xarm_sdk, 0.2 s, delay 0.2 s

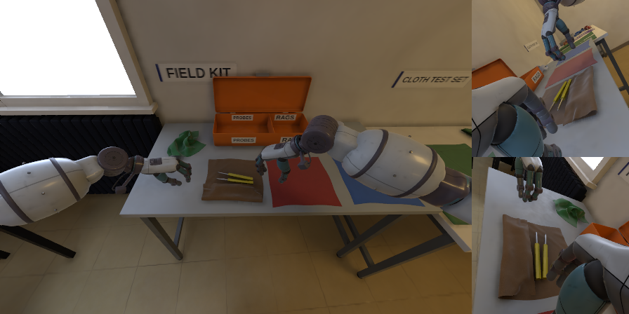R 615 -139 931, -3 -7 -100, 58 81 -7, 59, tips 22 18 153, 30 98 155, 6 97 155. L 630 225 874, 14 -33 -93, -34 87 -36, 20, tips 21 -38 154, 30 -78 155, 6 -78 154. Base. Head 0 45. Camera 196 0 1447, 71 0 -71, 0 -100 0
right.set_servo_cartesian([614.7, -138.7, 930.5, -176.0, 0.9, 144.7])
right.set_gripper_position(421)
right.move_thumb(21.9, 18.0, 153.5)
right.move_index(29.7, 97.7, 154.7)
right.move_middle(6.2, 97.0, 154.5)
left.set_servo_cartesian([629.9, 225.2, 874.0, -159.0, 0.6, -158.2])
left.set_gripper_position(141)
left.move_thumb(21.3, -38.1, 153.6)
left.move_index(29.9, -78.0, 155.0)
left.move_middle(5.8, -78.4, 154.4)
base.move(0.0, 0.0, 0.0)
head.move(0.1, 45.1)

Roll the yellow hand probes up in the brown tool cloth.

right.set_servo_cartesian([614.1, -130.0, 915.6, -172.7, 0.8, 151.5])
right.set_gripper_position(326)
right.move_thumb(21.4, 24.1, 153.5)
right.move_index(29.6, 89.5, 154.8)
right.move_middle(6.2, 89.2, 154.5)
left.set_servo_cartesian([623.0, 199.8, 879.0, -170.1, 0.6, -160.5])
left.move_thumb(21.4, -38.0, 153.6)
left.move_index(29.9, -77.2, 155.0)
base.move(-0.1, 0.0, 0.0)
